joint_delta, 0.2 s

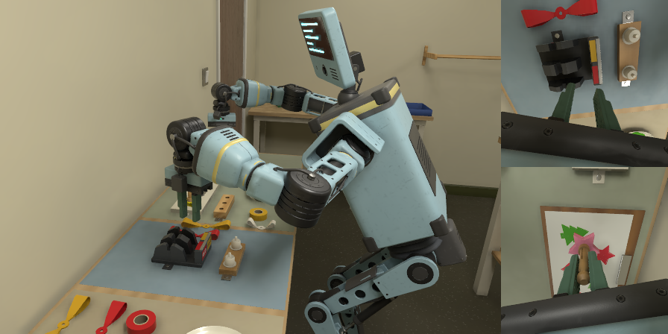R joints 131 6 -93 52 -80 95 -73, 632 -58 128, -1 0 -100, 87 49 -1, 14. L joints -24 89 72 101 93 -108 95, 388 559 134, -1 1 -100, -99 10 1, 29. Torso joints 363. Base. Camera -101 1292 575, 38 -86 -34, -91 -41 2

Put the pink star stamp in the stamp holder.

R500504501507500499502486 L501500501503500498503500 B490531551
